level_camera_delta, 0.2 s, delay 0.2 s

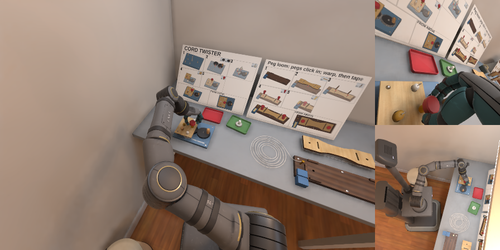R 25 541 475, 0 100 0, 95 0 30, 33, tips 12 17 104, 20 62 105, 5 62 105. Base. Head 7 50. Camera 617, 0 76 65, 100 0 0

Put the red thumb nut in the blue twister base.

R500500500500500500478t500502500i500495500m500493500 B500500500
